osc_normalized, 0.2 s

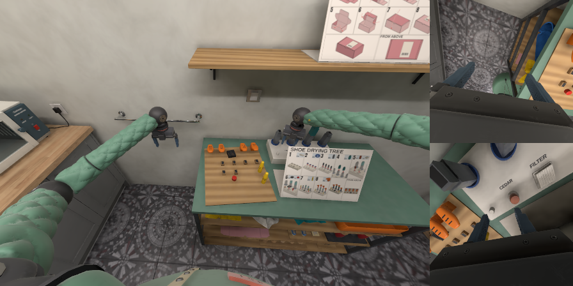R 841 -415 979, 0 0 -100, -35 -94 0, 56. L 760 329 1006, 0 0 -100, 6 -100 0, 110. Base. Camera 148 4 1638, 71 5 -70, 6 -100 0

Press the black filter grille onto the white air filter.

[0.014, 0.281, 0.016, -0.002, 0.001, -0.182, -0.02, 0.000, 0.000, 0.000, 0.000, 0.000, 0.000, -1.00, 0.000, 0.000, 0.000]
